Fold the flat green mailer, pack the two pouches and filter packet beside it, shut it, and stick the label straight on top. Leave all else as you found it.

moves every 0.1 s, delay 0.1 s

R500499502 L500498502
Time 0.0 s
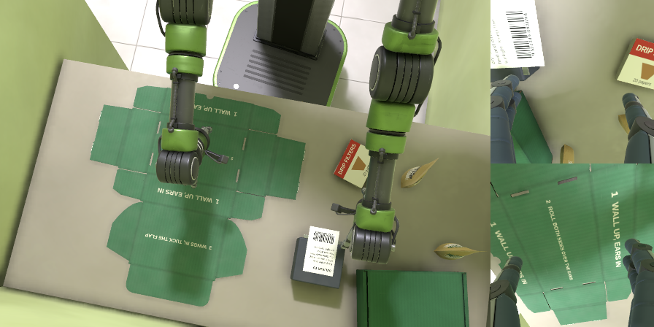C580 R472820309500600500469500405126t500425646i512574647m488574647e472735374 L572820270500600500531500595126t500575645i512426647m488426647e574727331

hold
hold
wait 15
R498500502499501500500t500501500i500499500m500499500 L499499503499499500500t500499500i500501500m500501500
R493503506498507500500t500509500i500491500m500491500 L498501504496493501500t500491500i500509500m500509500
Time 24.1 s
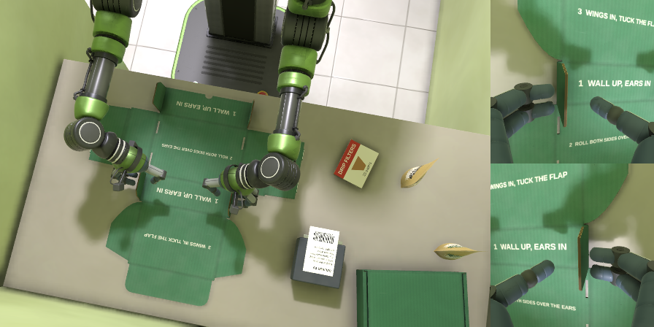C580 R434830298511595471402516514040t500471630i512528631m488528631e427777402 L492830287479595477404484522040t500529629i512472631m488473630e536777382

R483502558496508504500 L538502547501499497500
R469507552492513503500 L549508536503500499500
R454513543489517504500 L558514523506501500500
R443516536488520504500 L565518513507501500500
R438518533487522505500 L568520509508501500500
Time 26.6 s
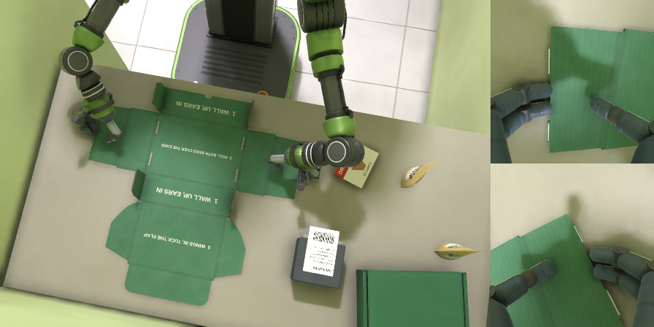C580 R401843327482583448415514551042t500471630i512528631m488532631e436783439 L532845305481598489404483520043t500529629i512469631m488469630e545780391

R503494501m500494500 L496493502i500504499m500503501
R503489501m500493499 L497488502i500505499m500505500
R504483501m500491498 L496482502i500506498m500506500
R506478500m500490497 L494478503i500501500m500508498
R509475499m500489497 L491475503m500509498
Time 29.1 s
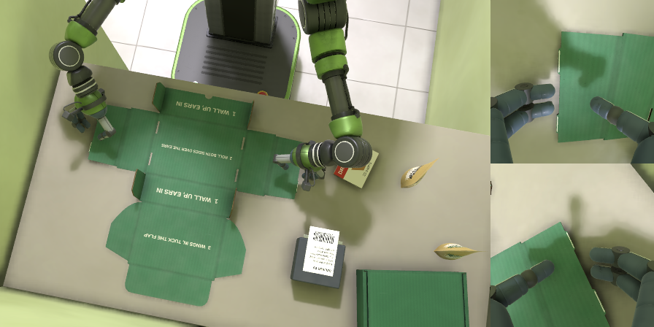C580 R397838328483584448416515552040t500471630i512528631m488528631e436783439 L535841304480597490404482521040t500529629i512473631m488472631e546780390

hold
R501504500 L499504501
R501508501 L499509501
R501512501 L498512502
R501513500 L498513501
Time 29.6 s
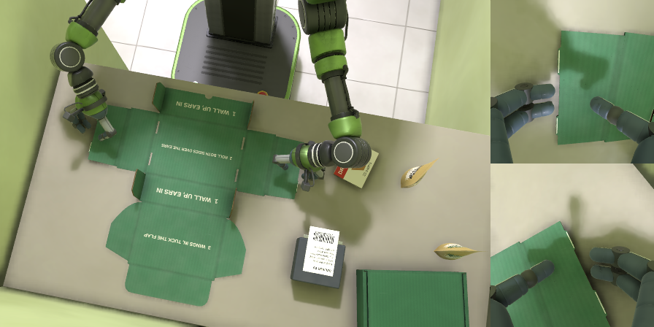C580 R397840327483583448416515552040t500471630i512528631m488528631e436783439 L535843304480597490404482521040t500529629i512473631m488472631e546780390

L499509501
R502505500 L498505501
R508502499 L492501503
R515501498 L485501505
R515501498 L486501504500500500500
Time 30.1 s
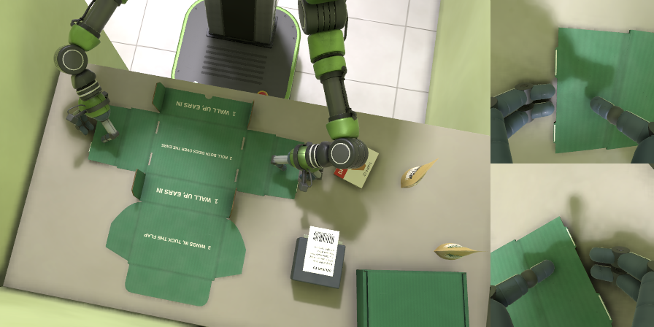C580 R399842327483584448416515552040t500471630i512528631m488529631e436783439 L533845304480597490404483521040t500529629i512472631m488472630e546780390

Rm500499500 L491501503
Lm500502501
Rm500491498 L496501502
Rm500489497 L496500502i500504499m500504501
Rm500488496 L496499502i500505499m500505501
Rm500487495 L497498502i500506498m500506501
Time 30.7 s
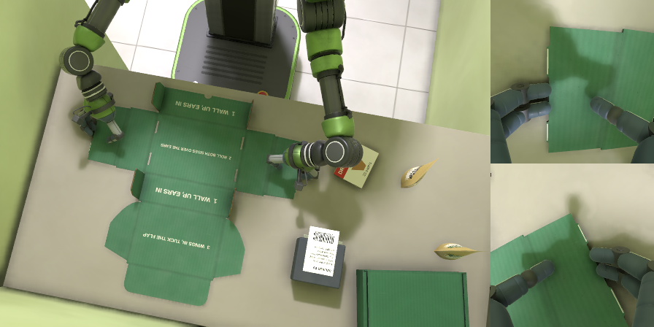C580 R401843326482583448415514551044t500471630i512528631m488536633e436783440 L531845305481598490404483520044t500529629i512468632m488468631e545780391

R503498501m500485495 L497495502i500507497m500507500
R504490501m500484494 L496488502i500508497m500508500
R506480500m500483494 L494479502i500506498m500510499
R511471499m500483494 L489471504i500500501m500513497
R515468498m500483494 L486467505i500498501m500515495
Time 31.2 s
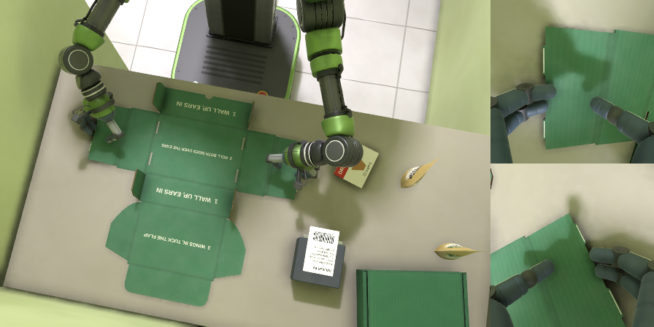C580 R401840326482583448415514551043t500471630i512528631m488533632e436783440 L530842305481598490404483521043t500529629i512475629m488464634e545780392

R510473499m500482493 L490472504i500497501m500518494
R501482501 L499482502m500520493
R486498504499499498500m500485495 L513498499501500503500m500519493
R476513507498498497500m500490497 L523512496501500505500m500515494
R479530506497498496500m500495499 L521529497501500506500
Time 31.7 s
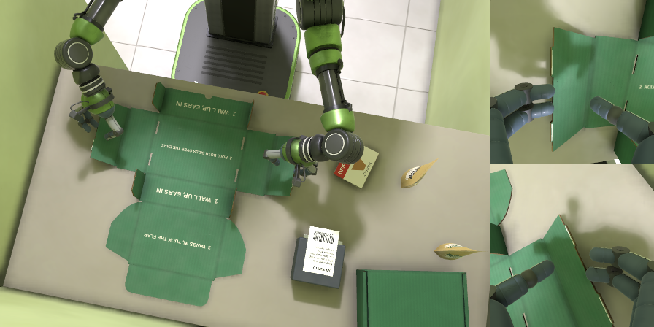C580 R402831326484583447415515551035t500471630i512528631m488519627e436783440 L530833305480597490404482521038t500529629i512472630m488477629e545780391

R487539504497498496500m500499500 L513539498501500506500m500500501
R495532503m500509504 L505532500m500492504
Rm500511505 Lm500490504
R500507502499500499500m500510504 Lm500492503
Rm500506502 Lm500494502
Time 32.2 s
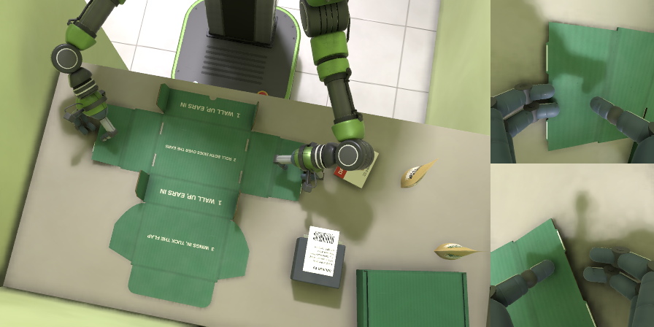C580 R398843327488583445415520548038t500471630i512528631m488524630e435783438 L534844304474596491405476521038t500529629i512472630m488476629e547779388

R500500501 Lm500494502
L500501501m500494502
R499496500500500501500m500503501 L502497500500501499500m500494502
R497488501501501502500 L504489500500500497500m500493502
R500481500502503503500m500502500 L506486498499500496500m500494502
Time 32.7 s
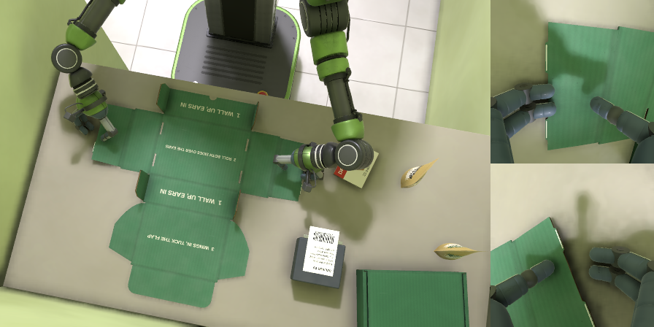C580 R397843327488582445415520548040t500471630i512528631m488528631e435783438 L535844304474596491405477521040t500529629i512472630m488472630e547779388

R507478499503504504500 L508489496499500495500m500499500
R511481499m500499500 L508494496499500495500m500502500
R509488500502502502500 L506497497m500503499
hold
hold
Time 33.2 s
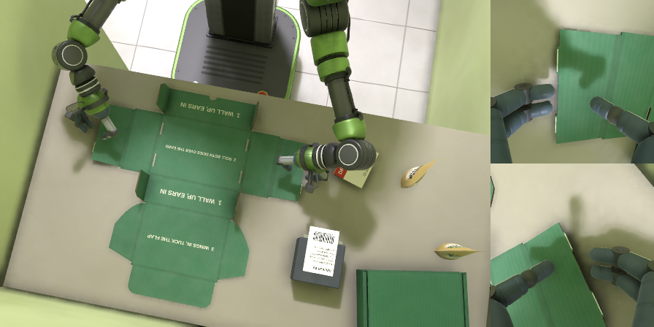C580 R400836327483584448416515552040t500471630i512528631m488528631e436783440 L538841303480598490404482521041t500529629i512472630m488471631e547779388

R500499500
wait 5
L500499502
hold
hold
hold
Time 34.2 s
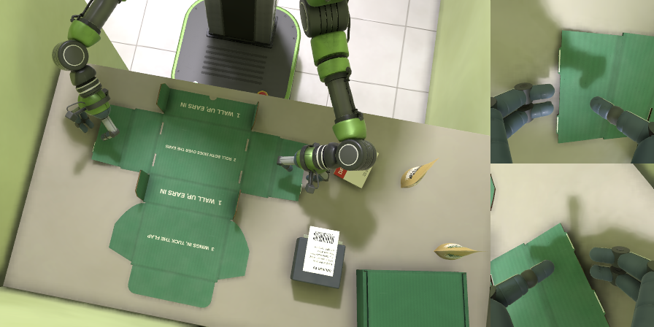C580 R400836327482584448416515552040t500471630i512528631m488528631e436783440 L538840303480598490404483521040t500529629i512472630m488472630e547779388

R501504501 L499504501
R501508501 L498509501
R501512501 L498513501
R501512501 L498513502
R501509501 L499509502
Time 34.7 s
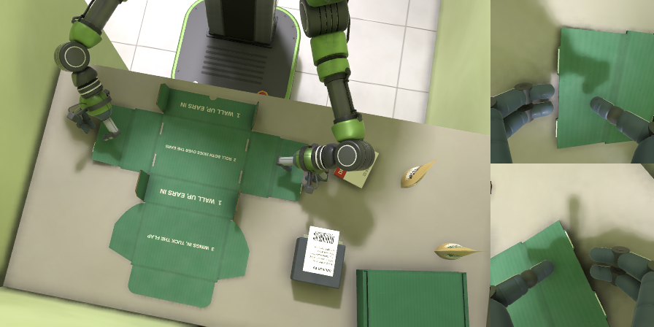C580 R400839327483584448416515552040t500471630i512528631m488528631e436783440 L537844303480598490404483521040t500529629i512472630m488472630e547779388

R502505500 L498505502
R510503499 L491501503
R517503497 L483500505
R516502498 L484500504m500500501
hold
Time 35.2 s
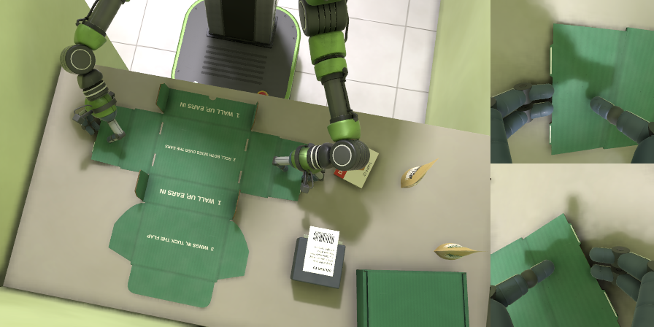C580 R404841326482584448416514552043t500471630i512528631m488534633e436782441 L534845304481598490404483521043t500529629i512469631m488469630e546779389

Rm500494498 Lm500504501
Rm500490497 Li500505499
R503501500m500487496 L496502503i500507499m500507500
Rm500485495 Lm500508500
Rm500484494 L496501503i500508498m500509500
Rm500482494 L496500503i500509498m500510500
Rm500481493 Li500510497m500511499
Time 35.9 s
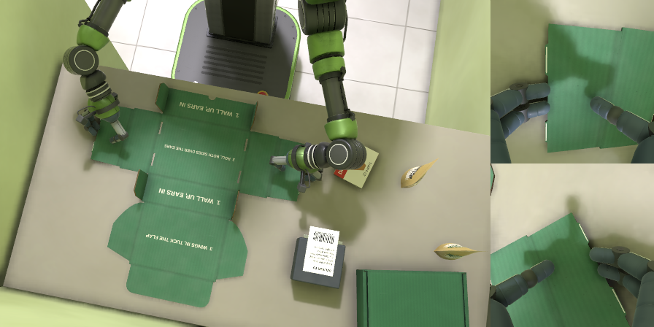C580 R404841326482584448416514552044t500471630i512528631m488537633e436782441 L533844304481598490404484521045t500529629i512467632m488467631e546780389

Rm500480493 L496499502i500511497
Rm500478492 L496498502i500512496m500512498
R504499501m500477491 L496496503i500513496m500513498
R505494501m500476491 L495489503m500513497
R507487500m500475490 L492481504i500513495m500513497
R513479499m500474489 L487473505i500514495m500514497
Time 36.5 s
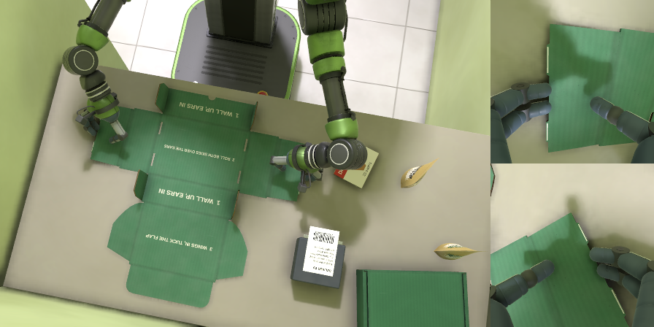C580 R404840326482584448416514552044t500471630i512528631m488536632e436782441 L533842303481598490404484521043t500529629i512469632m488469632e546780390

R516473498m500473489 L484470506i500514495m500513497
R512476500m500472488 L489474505i500514495m500513496
R502484502m500473489 L498484503m500511497
R488500505499500497500m500479492 L514499499501500503500
R477514507497499497500 L525513496501501505500i500505499m500503500
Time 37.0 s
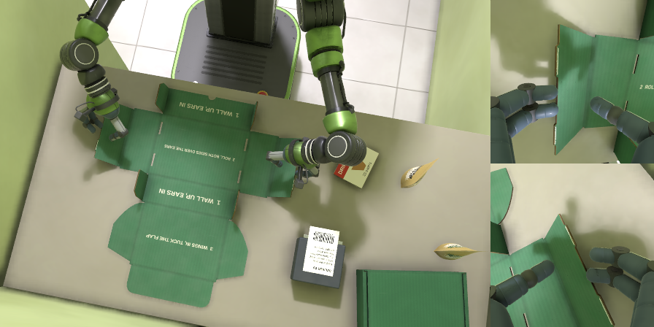C580 R406831326482584448416514552033t500471630i512528631m488515623e437782442 L531832304481598490404483521033t500529629i512479628m488480628e545780391

R478529506496498496500m500496498 L522529496501501506500i500502500m500499501
R487540505496497496500m500501501 L513539499501501506500i500499501m500497501
R495533503m500504503 L505532501i500497502m500493502
Rm500507505 Li500496502m500492502
R501508502m500508505 Li500496502m500493502
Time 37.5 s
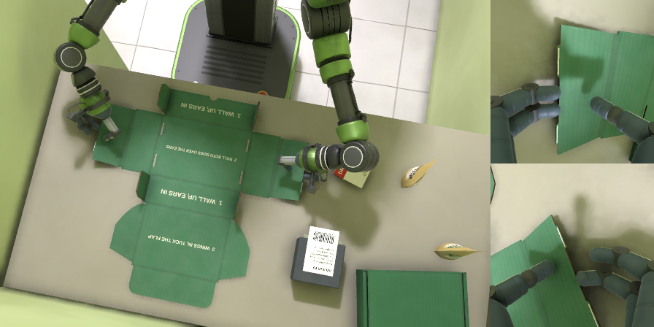C580 R400842327488582444415520548032t500471630i512528631m488513623e436783439 L537843303474596491405476522035t500529629i512478629m488477630e548779386

Rm500510506 Li500497501m500495501
Rm500512506 Li500497501m500498500
Li500497501
hold
Rt500497500i500503500m500506500 Lt500503500i500495500m500497500
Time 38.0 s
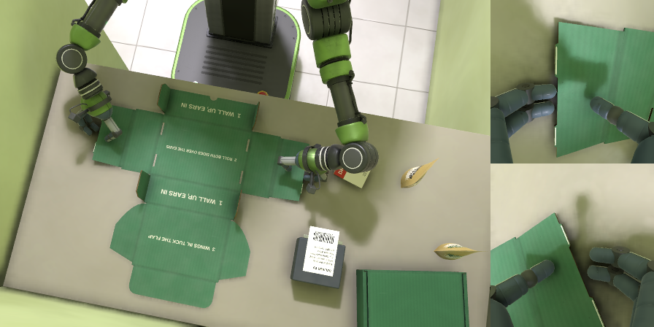C580 R401843327488582444415520548039t500471630i512528631m488526630e436783439 L537844303474596491405476522040t500529629i512473631m488472631e548779387

R502497500501501501500m500506500 L500499500500500498500i500496500
R503495499502502502500i500503500m500506500 L499499500499499496500
R504492497503503504500 L499499500499499495500
R504491497503503504500m500501500 L499499501498499495500
Rm500499500 L499499501
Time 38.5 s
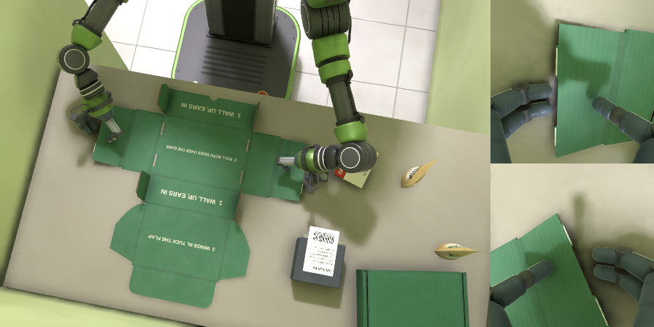C580 R401842327486583446415518550046t500468629i512531631m488532630e436783440 L537844303477597491405479521046t500532629i512469631m488469631e548779387

hold
L500499500500500499500
hold
hold
hold
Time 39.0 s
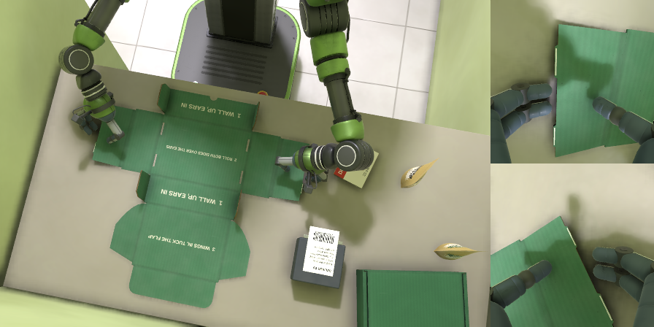C580 R402841326483584448416515552046t500468629i512531631m488531630e436783440 L537844303480597490404482521046t500532629i512469631m488469631e547779388

R505500500 L495500502
R509502499 L490500503
R509502499 L490500503
L494499502
R503500500 L496495502
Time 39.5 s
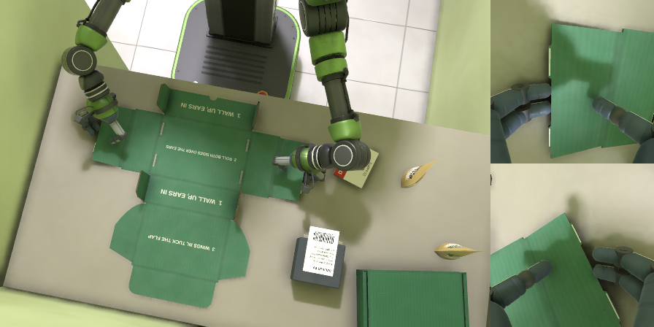C580 R404841326482584448416515552047t500468629i512531631m488533631e436783441 L535844303480598490404483521047t500532629i512468631m488468631e546779389

R502498500m500497500 L496491502
R504491500 L494484502i500502500
R507482499m500495499 L492478503i500503499m500503499
R513475499m500494499 L487473504m500504499
R515472498m500493498 L485472505i500504499
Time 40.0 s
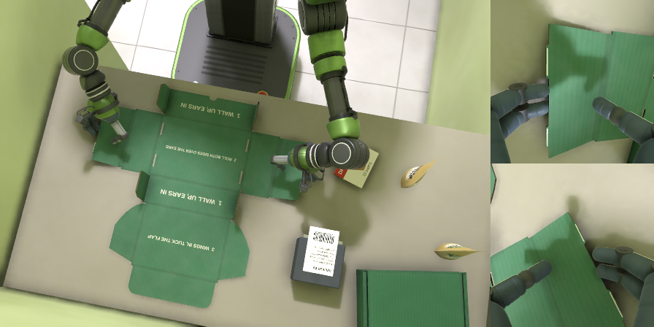C580 R405839325482584448416514552048t500468629i512531631m488535631e436782441 L533840303480597490404483521048t500532629i512467631m488467631e546780390

R510476500m500492498 L490476504
R500484501m500491498 L500483502i500504500m500504500
R486498505499500498500m500492498 L515497498501500502500m500504500
R475512507498499497500m500493499 L525512496501501504500i500503500
R479529506497498497500m500496499 L522529496501501505500
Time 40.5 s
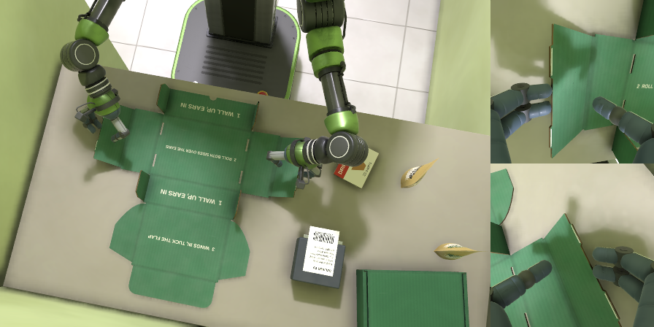C580 R406831325483584448416516551044t500468629i512531631m488528630e437782442 L533832304479597490404482521045t500532629i512470630m488470631e546780390

R488539504497497497500m500501500 L513539499501501505500i500499500m500499500
R497532502m500504501 L504532501501500504500i500498500m500498500
R499518502498499498500m500505501
R500506502499500499500 L500506501
R500502502
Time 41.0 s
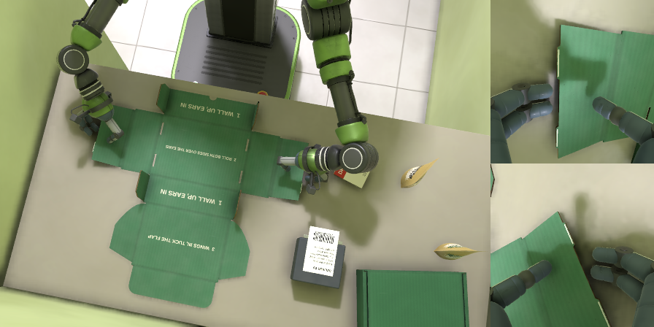C580 R402843326488582445415520548045t500468629i512531631m488530630e436783439 L537844303473596492405476522045t500532629i512470630m488470631e548779386

hold
hold
R505500499t500502500i500499500m500499500 L496501501505500498500t500499500i500501500m500501500
R510500499t500506498i500496499m500496499 L492501502510500498500t500494498i500504499m500504499
R513498499t500502499i500498500m500499500 L491497503508500498500t500498500i500501500m500501500
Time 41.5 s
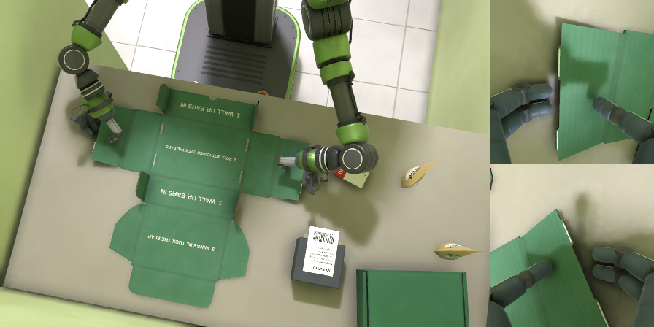C580 R402843326488582444415521549044t500469629i512531631m488530630e436783439 L536844303474596494405476521045t500532629i512470630m488470631e548778384

R514495499t500506498i500495499m500495499 L491492503502500499500t500493498i500505499m500505499
R510490498500500501500t500499501i500499500m500499501 L491488504496500500500t500501501i500501501m500500501
R507485499 L488485505492500500500t500501501
R508478499501500501500m500501501 L485479506491500501500
R511472499 L483472506491500501500
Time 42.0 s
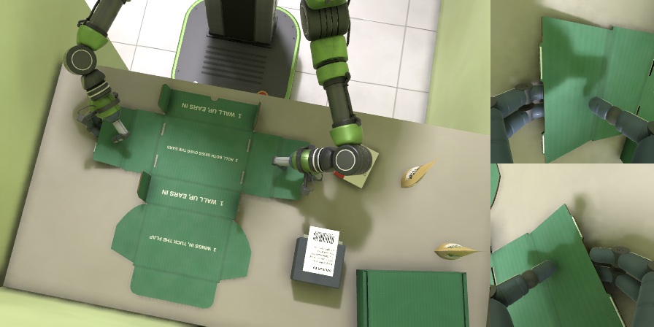C580 R407840325487582445415520549039t500471629i512528630m488527631e437782442 L532841304475597494405477521039t500529629i512472631m488472631e546779389

R518465497500500500500 L479465506491500502500
R525461496499499499500 L475461507491500504500
R532458494498498497500i500499500 L468458509490501506500i500501499
R538459493497497496500 L462458511490502508500
R546463492495496494500 L455462513491503510500
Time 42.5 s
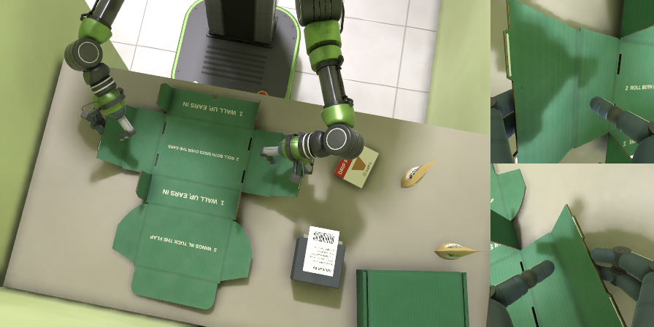C580 R416825324489582444415521548041t500471629i512529631m488529631e437782445 L522826306471594481406476524041t500529630i512470631m488472631e543782399

R551469492494495493500 L450468514492503512500i500503499
R556477491493494492500 L446476515494504513500
R558485490493493491500m500497499 L444484515496504514500i500504499
R559496490493492490500 L444496515499505514500m500501499
R551505492493493491500m500497499 L451504513501505513500i500501500m500502499
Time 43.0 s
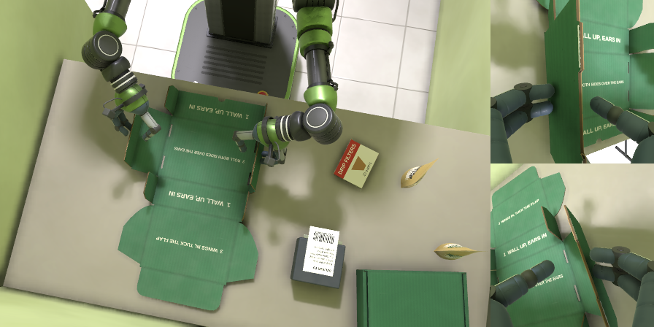C580 R437815320501578438414533539041t500471629i512528631m488530631e435782447 L501815311456586474412464531041t500529630i512473630m488470631e541782405

R518503498497497496500m500497499 L483502505500502506500i500499501m500503499
R480497505501502502500m500497500 L520497496499499498500i500499500
R451497510505505506500 L548497489500496491500i500499500m500502499
R440503512507507509500 L560504486502495486500
R439514512508508510500 L560515486505495484500
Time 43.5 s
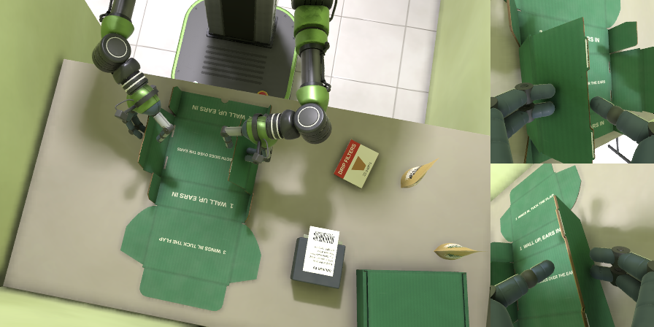C580 R439815320505577436414536537039t500471629i512528631m488527630e435782447 L499815311452584475414461533039t500529630i512473630m488473630e541782405

R442521511508508510500 L557523487507495483500
R448524510508508510500m500501500 L550525488507496484500m500500501
R456518509507507509500t500504500i500496500m500498500 L542519491506496486500t500496500i500504500m500503501
R472492505506506508500t500504498i500497499m500497499 L527492496499497489500t500496498i500503499m500502500
R490464500507503505500t500503500i500497500m500498500 L511464505490497493500t500497500i500503500m500503500
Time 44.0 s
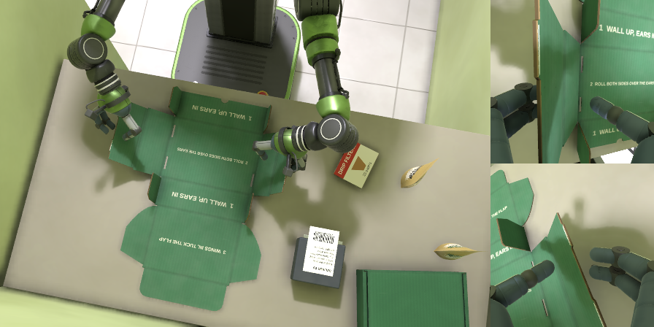C580 R415823324487583446415518549036t500472629i512526630m488526630e436782444 L523824306474595480405479524037t500528630i512474630m488474631e543781398

R514451490514496501500t500504498i500497499m500497499 L490451521481497497500t500495498i500503499m500504499
R532454481522490497500t500509497i500493498m500494498 L475454536475496499500t500491496i500507498m500507498
R539470471528486495500t500501500i500499500m500499500 L468470546471496501500t500489495i500508497m500508497
R537487463531484494500t500498502i500501501m500501501 L468486550470496501500t500503502i500499501m500498501
R528506455532483493500 L473506550469496502500
